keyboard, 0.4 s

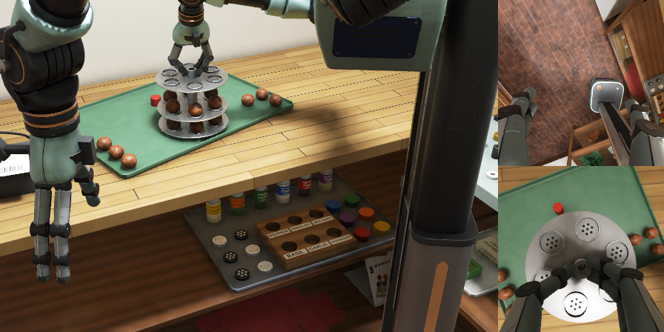R -149 598 1435, -7 96 27, 92 -4 39, 15, tips 0 -17 145, 12 16 146, -12 14 146. L -220 467 608, 0 100 0, 9 0 100, 126, tips 0 75 145, 12 -74 147, -12 -74 147. Base. Camera 1620, 0 52 85, 100 1 0

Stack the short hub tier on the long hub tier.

R> f10 x15
